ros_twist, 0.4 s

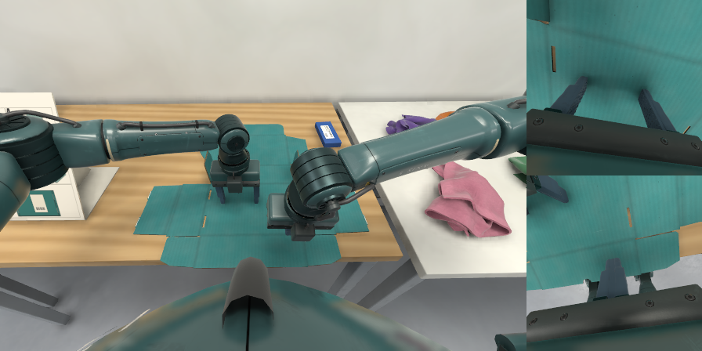R 334 -72 78, 22 6 -97, -3 -100 -7, 0. L 468 41 15, 1 0 -100, -4 -100 0, 78. Base. Head -3 47. Camera 107 -5 479, 69 -3 -72, -5 -100 0

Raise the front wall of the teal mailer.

right_twist: {linear: {x: -0.140, y: 0.059, z: -0.130}, angular: {x: -0.18, y: -0.24, z: -0.03}}
right_gripper: {position: 0.000}
left_twist: {linear: {x: 0.000, y: 0.000, z: 0.000}, angular: {x: 0.00, y: 0.00, z: 0.00}}
left_gripper: {position: 0.080}
cmd_vel: {linear: {x: 0.000, y: 0.000}, angular: {z: 0.000}}
head: {pan: 0.00, tilt: 0.00}
